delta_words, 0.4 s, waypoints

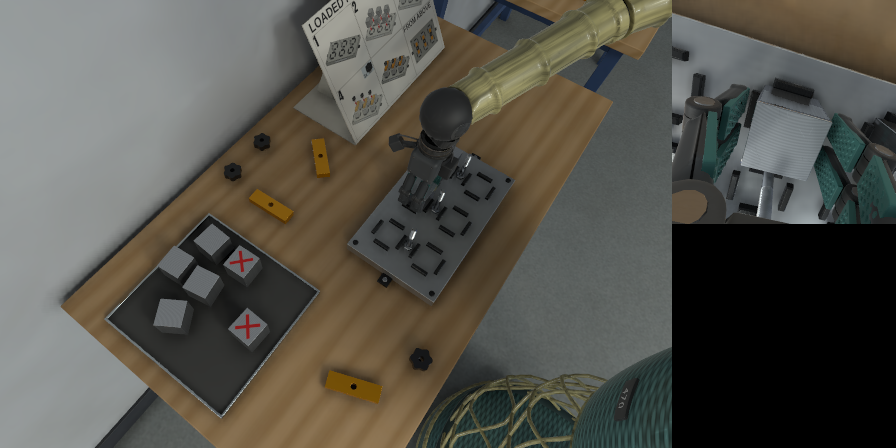R 197 813 518, 0 100 0, 60 0 80, 67. Base. Camera 855, 2 88 47, 100 -2 0

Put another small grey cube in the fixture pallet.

R left 21 up 32 near 12 cw 2 B500500500
